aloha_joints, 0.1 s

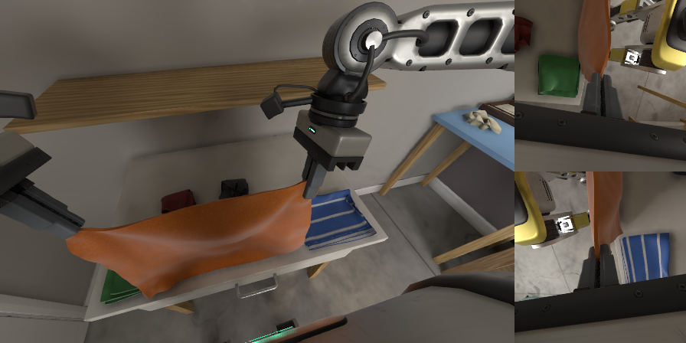R joints 112 55 -101 130 -59 82 -17, 274 -151 1086, -25 17 -95, 97 -1 -25, 3. L joints 79 70 -62 127 121 -96 -26, 285 204 1108, -24 -35 -91, -97 0 25, 3. Torso joints 474. Base. Head -14 49. Camera 115 -19 1344, 64 -16 -75, -25 -97 0
[1.373, 1.221, -1.075, 2.213, 2.106, -1.674, -0.454, 0.02, 1.952, 0.968, -1.766, 2.269, -1.035, 1.436, -0.293, 0.03, 0.474, 0.000, 0.000, 0.000, -0.248, 0.849]

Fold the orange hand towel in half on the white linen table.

[1.355, 1.201, -1.090, 2.191, 2.062, -1.666, -0.480, 0.03, 1.923, 0.958, -1.782, 2.242, -1.075, 1.423, -0.315, 0.00, 0.474, 0.000, 0.000, 0.000, -0.248, 0.849]
